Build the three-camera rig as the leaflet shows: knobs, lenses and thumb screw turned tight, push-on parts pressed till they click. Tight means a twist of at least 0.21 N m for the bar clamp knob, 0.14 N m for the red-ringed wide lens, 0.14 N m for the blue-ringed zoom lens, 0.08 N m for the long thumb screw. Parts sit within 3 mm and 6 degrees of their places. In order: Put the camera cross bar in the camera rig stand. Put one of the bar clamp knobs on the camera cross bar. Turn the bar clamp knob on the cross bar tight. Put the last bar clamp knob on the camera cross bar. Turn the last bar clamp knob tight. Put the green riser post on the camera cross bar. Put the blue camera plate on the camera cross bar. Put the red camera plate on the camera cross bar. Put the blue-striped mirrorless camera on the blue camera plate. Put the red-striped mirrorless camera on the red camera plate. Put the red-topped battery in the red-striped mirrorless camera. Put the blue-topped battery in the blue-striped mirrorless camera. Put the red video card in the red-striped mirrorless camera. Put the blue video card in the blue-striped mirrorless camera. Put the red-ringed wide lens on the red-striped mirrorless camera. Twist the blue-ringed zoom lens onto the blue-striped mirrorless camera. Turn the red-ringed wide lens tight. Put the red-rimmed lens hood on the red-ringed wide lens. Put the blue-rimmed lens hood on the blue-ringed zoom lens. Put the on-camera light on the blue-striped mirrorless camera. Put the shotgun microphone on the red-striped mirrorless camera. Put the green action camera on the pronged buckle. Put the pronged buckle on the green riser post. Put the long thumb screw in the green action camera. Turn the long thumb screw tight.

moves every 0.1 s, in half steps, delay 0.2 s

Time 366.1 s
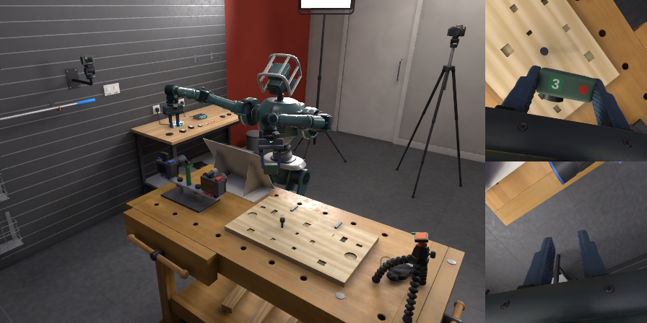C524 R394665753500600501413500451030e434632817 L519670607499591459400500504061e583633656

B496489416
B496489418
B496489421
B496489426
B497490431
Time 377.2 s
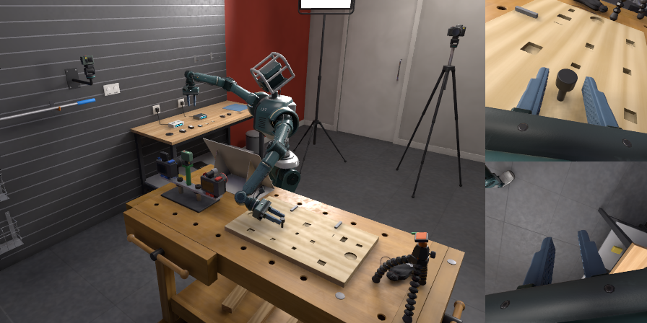C524 R407665863500600501400500509030e472632890 L545729591587531462460500408042e539668655

hold
L500500500500500500460
L500500500500500500460
L500500500500500500461
hold
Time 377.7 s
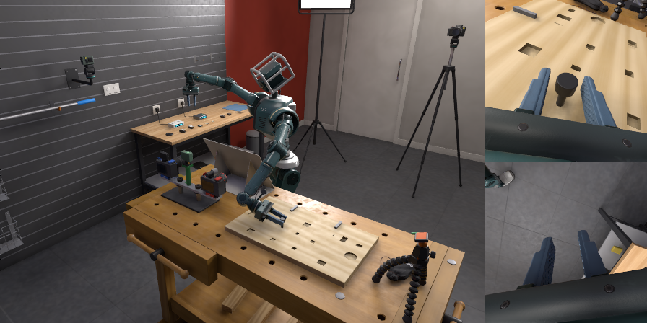C524 R407665863500600501400500509030e472632890 L547730590587531462460500408034e540669655

hold
hold
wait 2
L500486500
L500470500
L500448502
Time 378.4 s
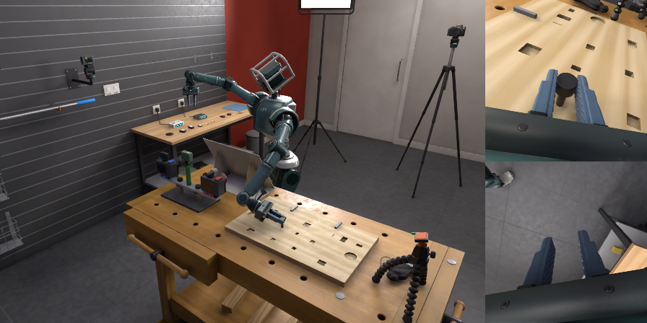C524 R407665863500600501400500509030e472632890 L546730590587531462460500408022e540669655

L495432503500504500500
L476428512504514499500
L454434523509524495500
L430442533513536494500
L416448541517544493500
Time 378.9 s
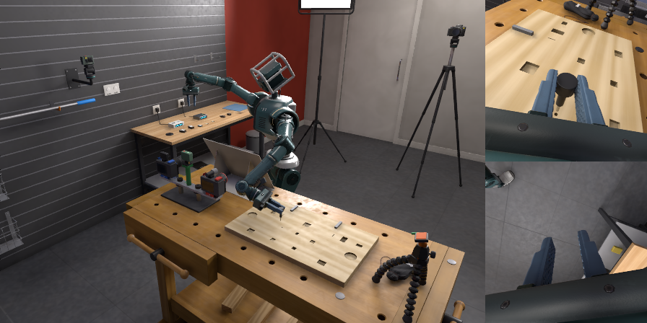C524 R407665863500600501400500509030e472632890 L543715592584532457454502411022e548661653

L407450546519548493500
L405452547519548493500
L405452547517548493500
L401452549519550493500
L403452549519550493500
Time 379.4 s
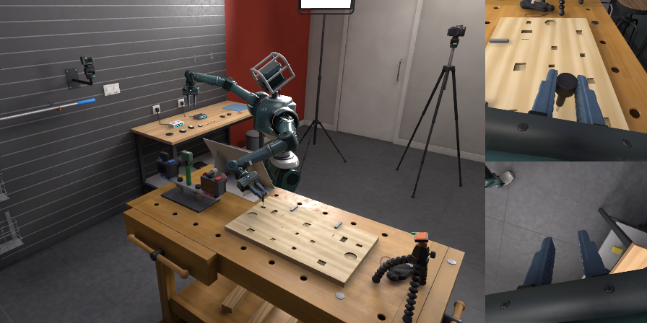C524 R407665863500600501400500509030e472632890 L520702603563537432423517438022e554655652

L403452549519550495500
L403454551519548495500
L403454551519548493500
L404454551519548493500
L404454553519548495500
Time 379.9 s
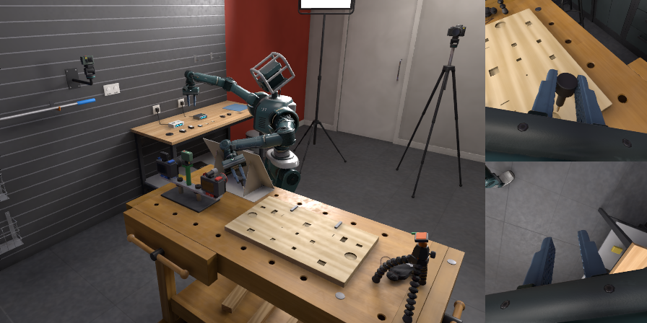C524 R407665863500600501400500509030e472632890 L494689616531548418406529481022e551650653

L402452555519550495500
L402452557519550495500
L404454555519548495500e469466513
L404454557519550495500
L406452558519550495500
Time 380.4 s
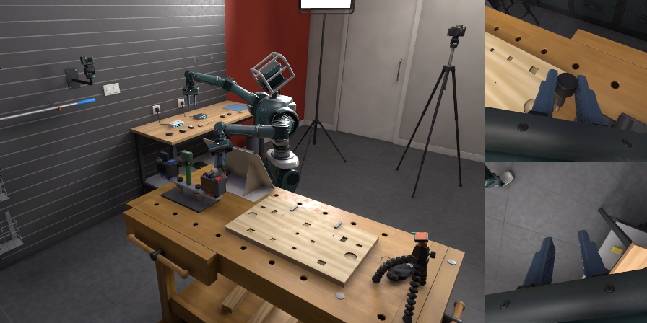C524 R407665863500600501400500509030e472632890 L469677629498561421410533528022e543643655

L407454562517550493500
L416460567508548485500
L429468578496548477500
L447476591479546468500e443466537
L460484599466546460500e440462545
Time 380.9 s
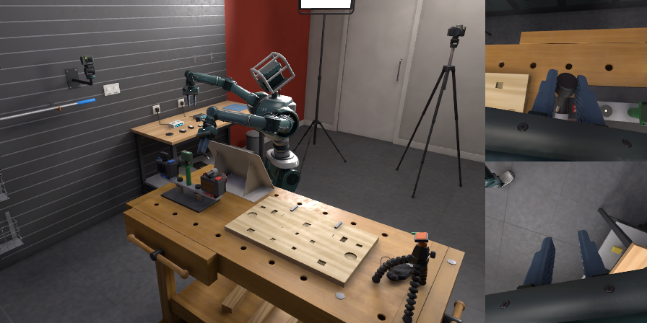C524 R407665863500600501400500509030e472632890 L445666645473572436435535567022e532635660

L465488604460548457500e437462552
L466488608457548454500
L466488606457546454500
L465490606459546455500
L460498597462542457500
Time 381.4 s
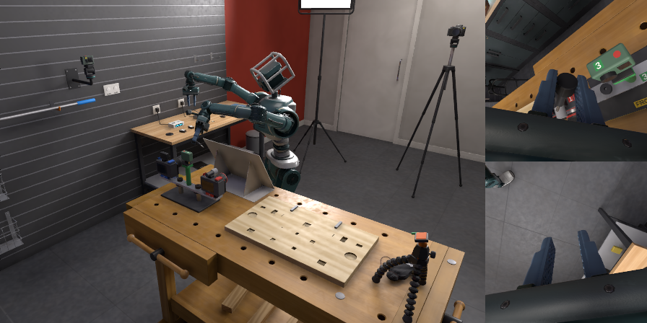C524 R407665863500600501400500509030e472632890 L434661671470562427486573567022e516626672

L457512580467534464500
L447542550476520474500
L438568522486504486500
L433586503491496492500
L433590499493494495500
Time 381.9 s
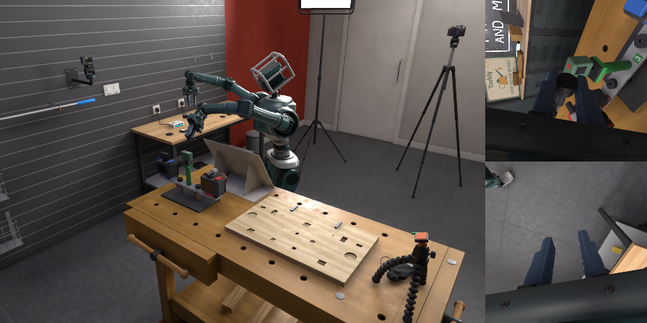C524 R407665863500600501400500509030e472632890 L421666691467551420528586543022e500624690

L439582498494492497500
L449568500496494497500
L466546498498496500500
L484522497
L496506497
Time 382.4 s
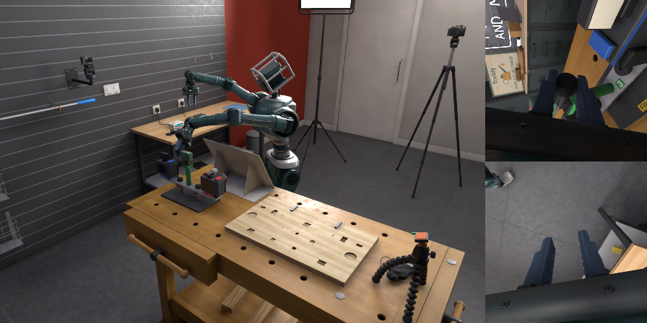C524 R407665863500600501400500509030e472632890 L406686691474548416531587540022e486640705

L500502498500500500500
hold
hold
L496506487
L495514471
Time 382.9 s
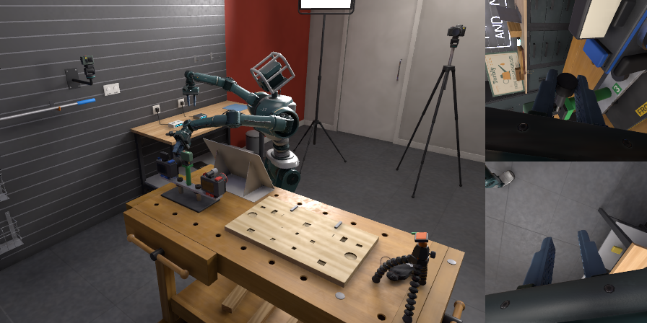C524 R407665863500600501400500509030e472632890 L405688690475547416530587539022e485643707

L505518454
L518516450
L523508461
L515502480
L507500495500498500500
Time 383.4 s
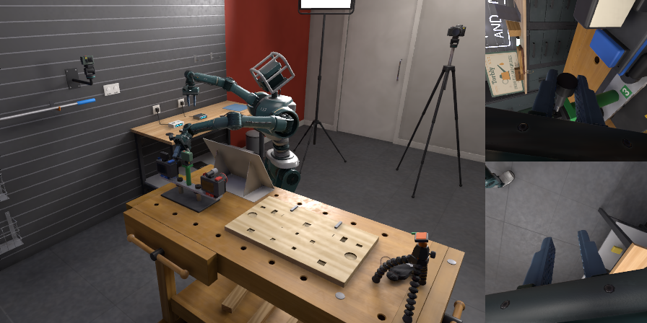C524 R407665863500600501400500509030e472632890 L407691681475547416530587539022e487644701

hold
hold
hold
L503500496
L505502495498500500500
L510500491
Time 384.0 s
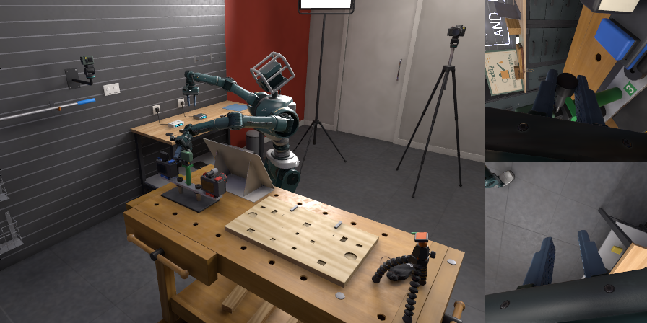C524 R407665863500600501400500509030e472632890 L408691680475547415530587540022e488643699

L514500488
L517500484
L519500485
L514500488
L507498495
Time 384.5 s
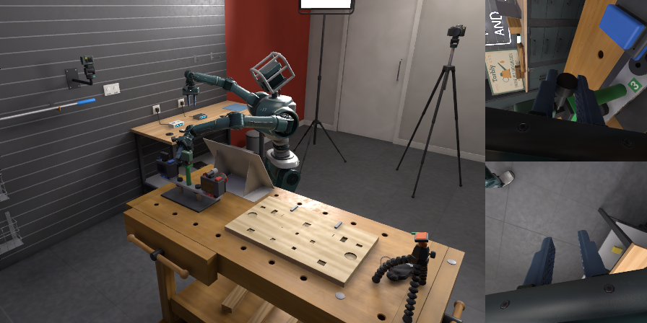C524 R407665863500600501400500509030e472632890 L412692677475547415530587539022e490641695

L502500498
hold
hold
L502500498507500493500
L502502498516500486500
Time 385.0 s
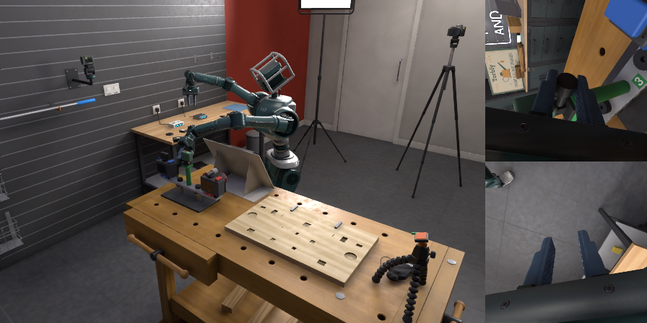C524 R406665863500600501400500509030e472632890 L413691676475547415530587539022e491641694

L502502500528500476500
L504504501538500468500
L504504501542500466500
L504504501538500468500
L504502501528500476500
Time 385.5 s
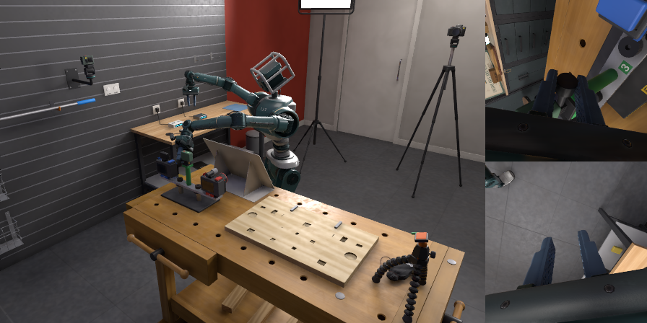C524 R406665863500600501400500509030e472632890 L413692677487571431545566560022e491641693

L502502500516502486510
L502500498507502493509
hold
hold
hold
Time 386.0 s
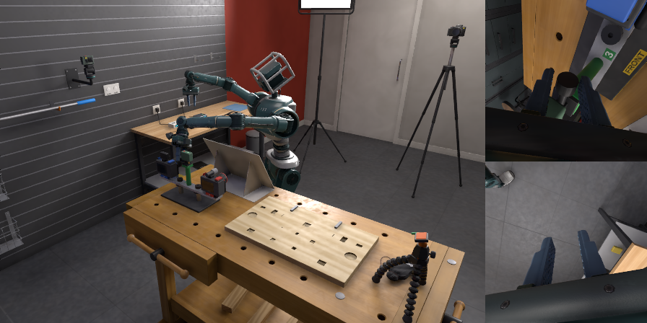C524 R407664863500600501400500509030e472632890 L414692676496582443553550568031e490642695

hold
hold
L498500500496504510500
L498498500493510521500
L498496500490518537500
L498494502488524547500
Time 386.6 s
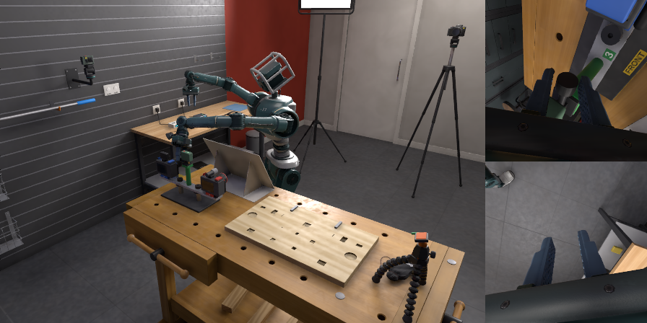C524 R406665863500600501400500509030e472632890 L414693677494581442553552567031e490642694

L497494504489522545500e550480441
L499496506490518535500
L503502509494512521500
L505508507
L495518495
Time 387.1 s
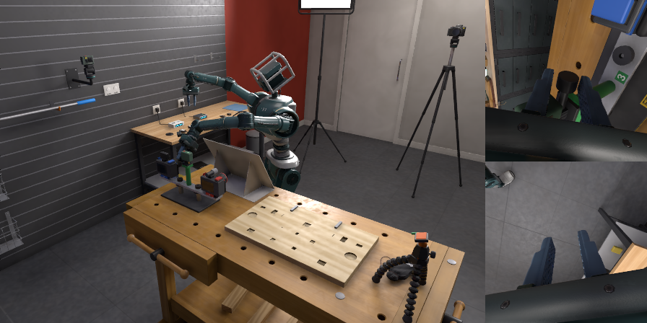C524 R407665863500600500400500509030e472632890 L413691678455565438540576551031e503637679

L483526481
L482516477
L487496482
L500474500
L515470519
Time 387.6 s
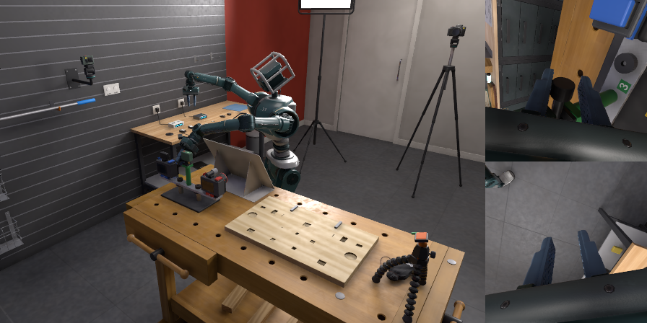C524 R407665863500600501400500509030e472632890 L411695675453564439539577550031e502640679

L518482523
L514504516
L500526500
L485532481
L482516477
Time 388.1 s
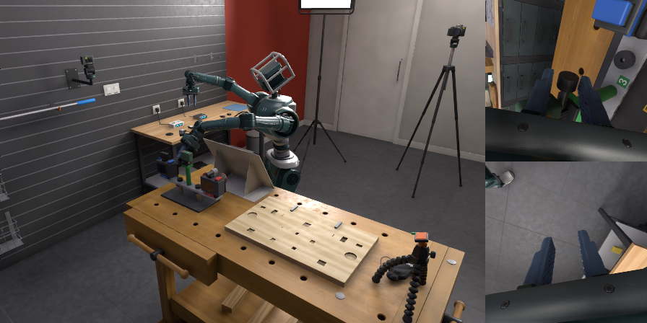C524 R407664863500600500400500509030e472632890 L413691678453564439539577550031e503637678

L487494482
L500474500
L515470519
L518482523
L514504516
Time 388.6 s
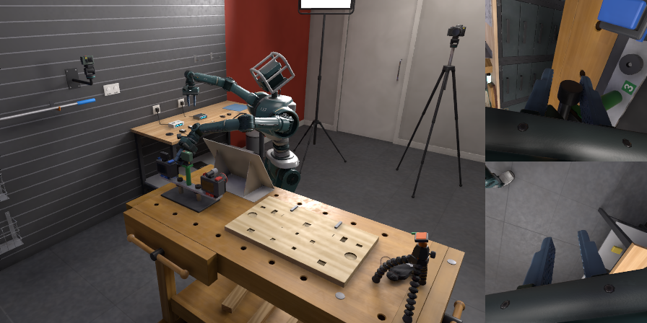C524 R406665863500600501400500509030e472632890 L411693675454564439539577551032e502639678

L500526500
L485532481
L482516477
L487496482
L500474500
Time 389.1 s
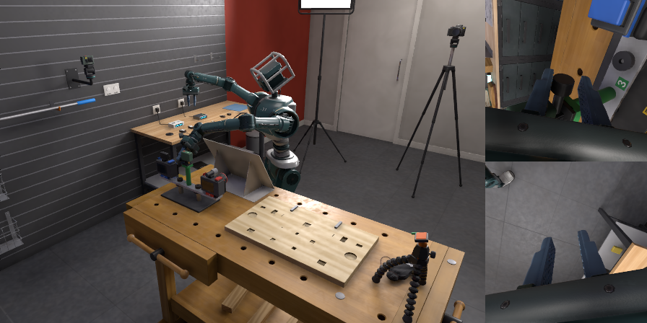C524 R407664863500600501400500509030e472632890 L412694677453564439539577550032e502639678

L513468518
L518482523
L515504519
L500524500e495506503
L485532481e491510507
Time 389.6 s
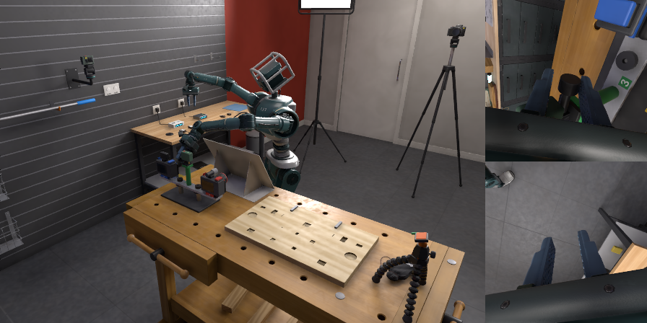C524 R407665863500600501400500509030e472632890 L413690677453564439539577550031e503638678

L480516476
L487494482
L502476500
L515470519
L518482523
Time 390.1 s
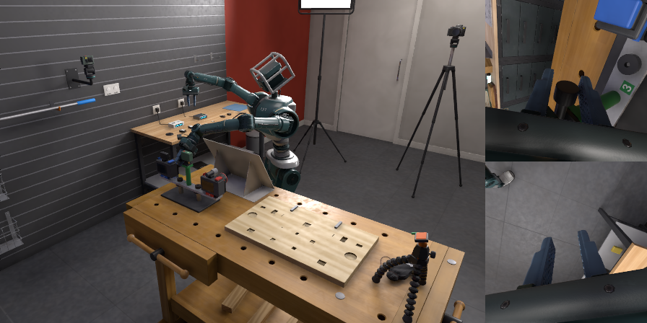C524 R406665863500600501400500509030e472632890 L411694674454564439539577550031e502639679

L513502518
L508514511
hold
hold
hold
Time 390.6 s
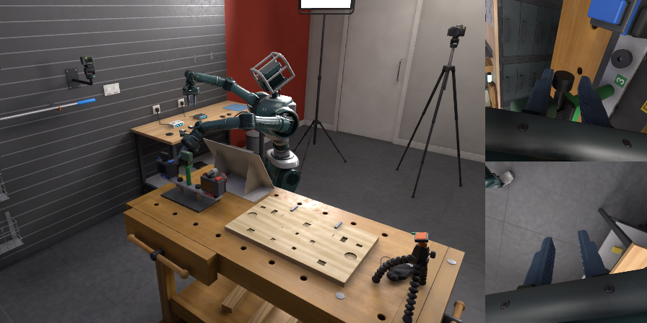C524 R407664863500600501400500509030e472632890 L414691679453564439539577550032e503637678

L492518489
L482526477
L480516474
L487494482
L502474502
